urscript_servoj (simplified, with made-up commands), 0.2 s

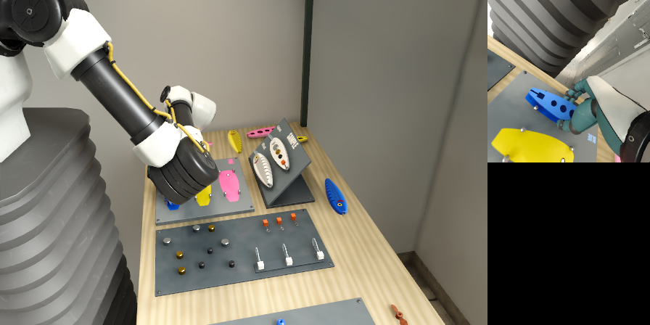R joints -18 37 120 72 -93 -82, 231 -257 34, -1 -1 -100, -23 97 0, 37, tips 15 11 124, 24 63 126, 7 64 126, -10 43 56, -22 42 51. Torso joints 430. Base. Camera -630 -548 646, 84 8 -53, 7 -100 -4
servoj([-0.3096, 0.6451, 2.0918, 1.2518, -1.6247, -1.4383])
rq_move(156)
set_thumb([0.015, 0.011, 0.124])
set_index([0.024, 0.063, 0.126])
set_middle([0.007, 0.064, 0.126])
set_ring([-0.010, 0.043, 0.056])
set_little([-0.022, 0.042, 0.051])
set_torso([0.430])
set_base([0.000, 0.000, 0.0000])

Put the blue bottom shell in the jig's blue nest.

servoj([-0.3039, 0.6143, 2.0627, 1.2244, -1.6344, -1.4680])
rq_move(195)
set_thumb([0.017, 0.029, 0.122])
set_index([0.023, 0.054, 0.123])
set_middle([0.006, 0.055, 0.123])
set_ring([-0.011, 0.042, 0.056])
set_little([-0.021, 0.041, 0.051])
set_base([0.000, 0.000, 0.0004])
